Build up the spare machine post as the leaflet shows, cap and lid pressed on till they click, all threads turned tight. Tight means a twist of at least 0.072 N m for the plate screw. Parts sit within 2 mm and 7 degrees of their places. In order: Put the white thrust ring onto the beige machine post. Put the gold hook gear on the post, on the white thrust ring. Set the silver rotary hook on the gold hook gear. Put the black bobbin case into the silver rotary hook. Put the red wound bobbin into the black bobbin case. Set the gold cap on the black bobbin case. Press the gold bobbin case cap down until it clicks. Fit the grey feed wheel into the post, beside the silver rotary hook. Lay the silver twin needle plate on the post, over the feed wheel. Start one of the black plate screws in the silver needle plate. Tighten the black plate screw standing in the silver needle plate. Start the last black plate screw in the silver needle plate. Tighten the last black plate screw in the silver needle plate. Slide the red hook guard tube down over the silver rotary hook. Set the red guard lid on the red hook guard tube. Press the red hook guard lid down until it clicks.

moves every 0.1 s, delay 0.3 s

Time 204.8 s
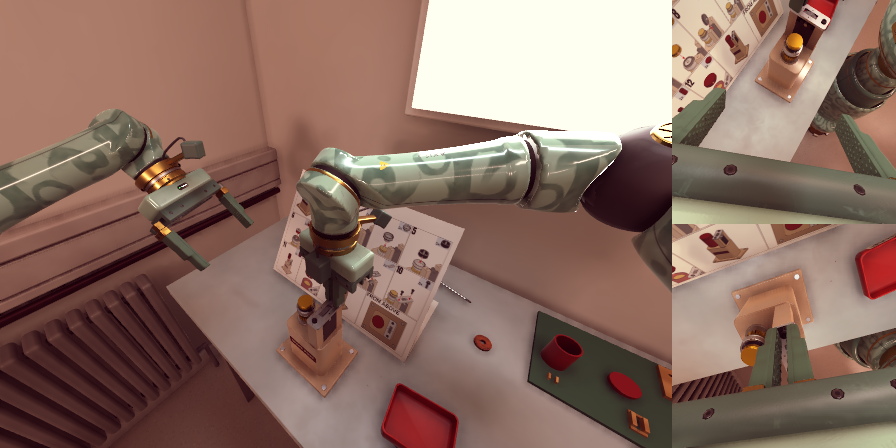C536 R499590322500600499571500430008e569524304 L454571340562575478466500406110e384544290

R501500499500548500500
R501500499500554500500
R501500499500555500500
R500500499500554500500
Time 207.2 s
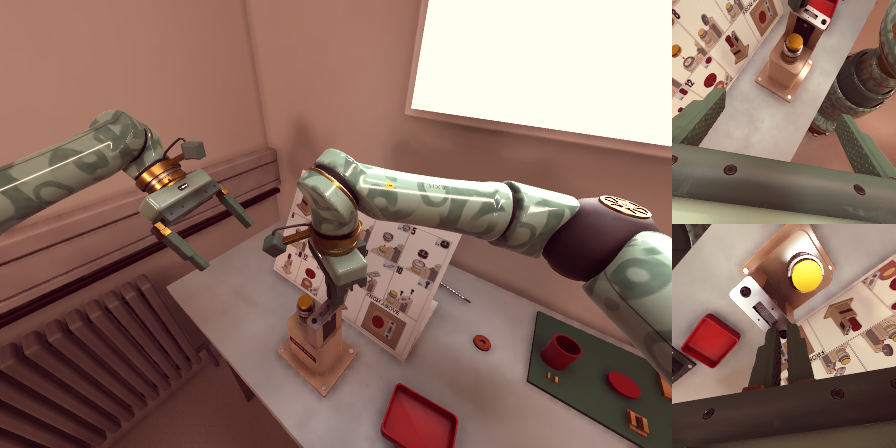C536 R499590323499600499457500590008e570543307 L454572340562575478466500406110e384544290

hold
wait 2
R509486499500499500500
R519475499500498500538
R536479498500496500500
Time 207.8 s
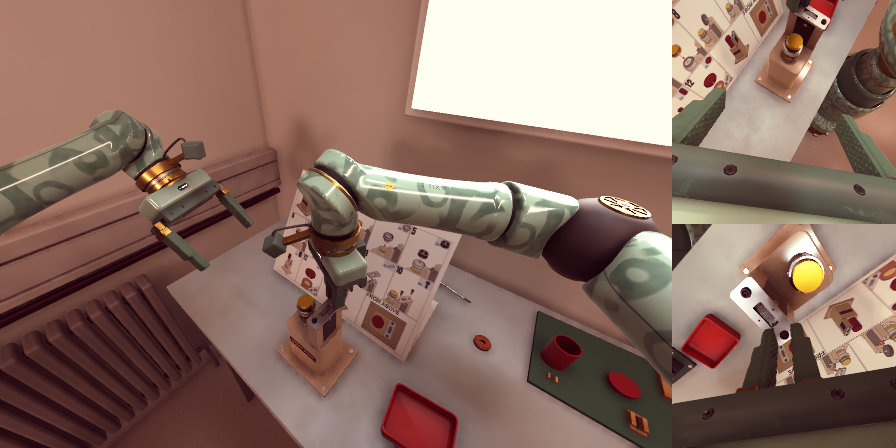C536 R499590322499600499457500590015e570543307 L454572340562575478466500406110e385544290

R550493498500493500500
R558502497500493500500
R559506497500493499500
R558511497500492499500
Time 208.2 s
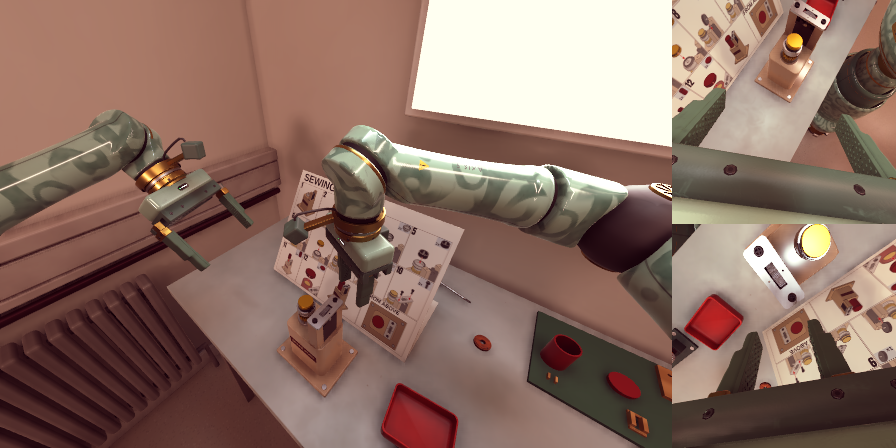C536 R512583322499600500452500588053e583538304 L454572340562575478466500406110e385544290

R558514497500491499500
R558516498500492499500
R557516497500492499500
R556516497500492499500
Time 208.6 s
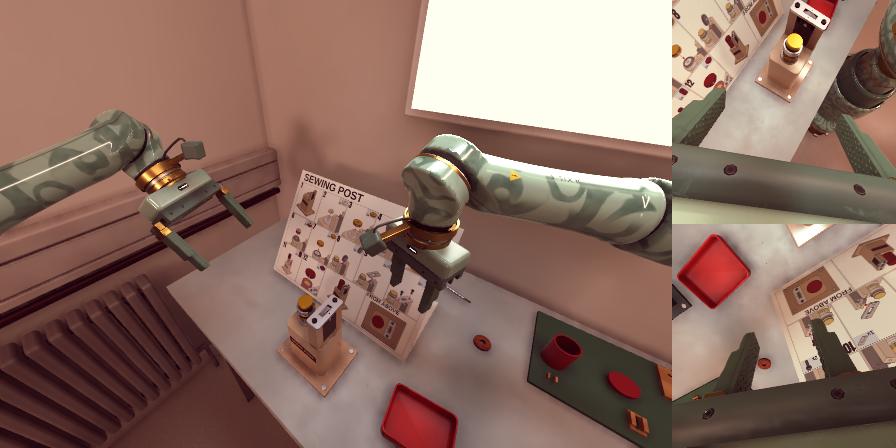C536 R536587321499600501442499582053e604539294 L454572340562575478466500406110e385544290

R556516497500492500500
R556516498500493500500
R557516497500493499500
R557516497500493499500
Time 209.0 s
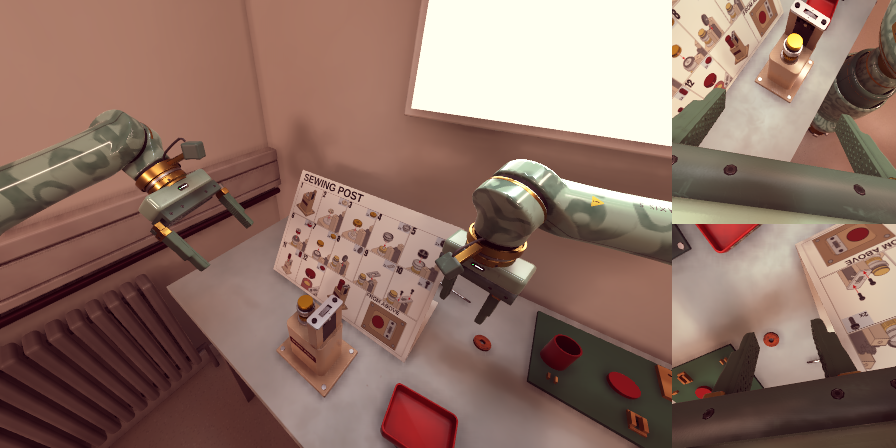C536 R560594320499600501433499575053e620542279 L454572340562575478466500406110e384544290

R556516498500493499500
R556516498500492499500
R556516497500492499500
R556516497500492499500
